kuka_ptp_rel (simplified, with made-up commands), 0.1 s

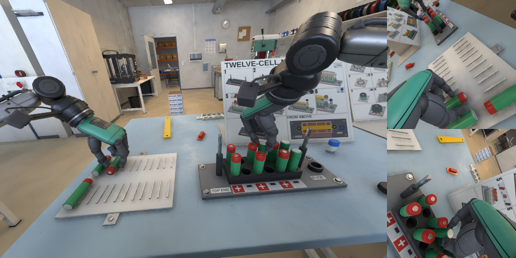R joints 137 41 -91 104 85 -82 27, 581 -103 77, 3 -30 -95, 84 52 -13, 10, tips 15 27 124, 16 57 125, 7 45 63, -11 43 56, -22 42 51. L joints 112 70 -72 94 117 -88 -51, 542 291 23, -1 8 -100, -19 98 8, 12, tips 15 -27 124, 15 -66 125, 6 -43 74, -10 -40 66, -21 -39 60. Torso joints 75. Base. Head 9 4. Camera 268 13 269, 89 15 -43, 14 -99 -6

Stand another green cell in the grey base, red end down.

R: GRIP(0.0)
R: SET_thumb({thumb_x -0.5, thumb_y -7.0, thumb_z 1.5})
R: SET_index({index_x -1.0, index_y 7.1, index_z 2.5})
L: GRIP(5.2)
L: SET_thumb({thumb_x 0.0, thumb_y -1.0, thumb_z 0.0})
L: SET_index({index_x 0.0, index_y 1.5, index_z 0.0})
